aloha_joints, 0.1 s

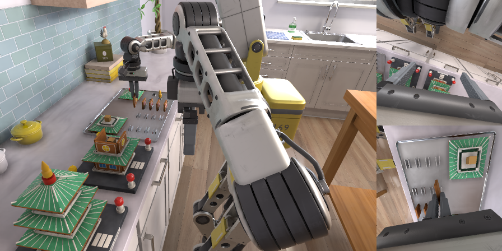R joints 107 57 -100 104 -80 92 -45, 435 -268 1046, 0 0 -100, 100 2 0, 6. L joints 156 69 -98 128 -35 115 -110, 200 259 1233, 0 0 -100, 0 100 0, 110. Torso joints 438. Base. Camera 206 669 1516, -1 -84 -55, -100 -2 4
[2.728, 1.211, -1.712, 2.233, -0.612, 2.009, -1.917, 1.00, 1.867, 0.995, -1.742, 1.815, -1.401, 1.610, -0.779, 0.06, 0.438, 0.000, 0.000, 0.000]

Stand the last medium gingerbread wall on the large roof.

[2.729, 1.211, -1.711, 2.233, -0.612, 2.009, -1.917, 1.00, 1.882, 0.863, -1.699, 1.801, -1.354, 1.632, -0.945, 0.06, 0.438, 0.000, 0.000, 0.000]
